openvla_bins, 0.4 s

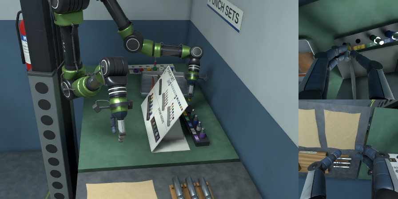R -106 120 1060, -5 85 52, -29 -51 81, 34, tips 0 -26 146, 12 25 147, -12 25 147. L 231 -24 1699, -5 85 53, -18 51 -84, 7, tips 0 13 145, 12 -11 146, -12 -11 147. Base. Camera 1798, 4 -85 -52

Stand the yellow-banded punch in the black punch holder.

128 128 128 128 128 128 69 128 128 128 128 128 128 128 128 128 127 152 115 127 141 135 0 128 128 128 128 128 128 128 128 128 128 128 128
